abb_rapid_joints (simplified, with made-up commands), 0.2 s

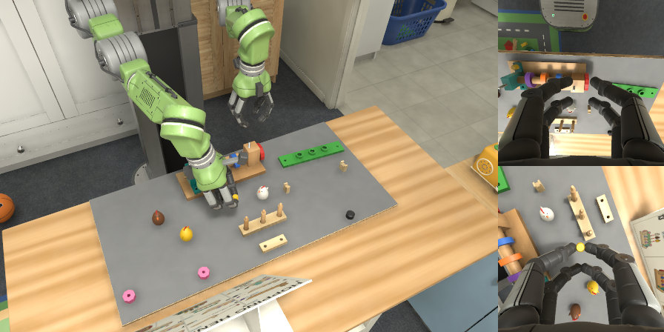R joints -9 11 56 32 51 -110 67, 614 -46 124, 12 29 -95, 93 -36 1, 10, tips 18 -13 146, 18 12 146, -18 6 145, -18 -6 145. L joints -15 -36 88 62 63 -151 -11, 420 108 169, 0 0 -100, -2 100 0, 25, tips 18 21 147, 18 -20 147, -18 -21 146, -18 21 147. Torso joints 755. Base. Camera 1131 -249 869, -59 30 -75, 43 90 2
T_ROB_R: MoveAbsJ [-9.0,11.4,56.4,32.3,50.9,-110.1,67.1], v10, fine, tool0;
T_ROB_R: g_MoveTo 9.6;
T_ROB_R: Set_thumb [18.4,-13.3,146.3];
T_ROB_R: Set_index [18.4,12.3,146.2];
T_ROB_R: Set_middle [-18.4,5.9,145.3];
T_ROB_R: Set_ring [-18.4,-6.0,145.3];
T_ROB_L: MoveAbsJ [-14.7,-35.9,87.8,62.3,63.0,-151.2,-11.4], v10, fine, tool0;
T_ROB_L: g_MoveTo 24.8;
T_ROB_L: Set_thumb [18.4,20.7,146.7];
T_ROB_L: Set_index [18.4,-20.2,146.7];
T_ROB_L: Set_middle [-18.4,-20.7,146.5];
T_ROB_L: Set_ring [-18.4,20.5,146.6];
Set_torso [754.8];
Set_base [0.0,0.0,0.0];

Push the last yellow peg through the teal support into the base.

T_ROB_R: MoveAbsJ [-7.3,12.0,56.5,31.4,56.3,-116.3,54.9], v80, fine, tool0;
T_ROB_R: g_MoveTo 0.0;
T_ROB_R: Set_thumb [18.4,-7.2,144.1];
T_ROB_R: Set_index [18.4,3.1,142.3];
T_ROB_R: Set_middle [-18.4,-1.2,141.9];
T_ROB_R: Set_ring [-18.4,1.1,141.9];
T_ROB_L: Set_index [18.4,-20.3,146.6];
T_ROB_L: Set_middle [-18.4,-20.6,146.4];
T_ROB_L: Set_ring [-18.4,20.3,146.8];
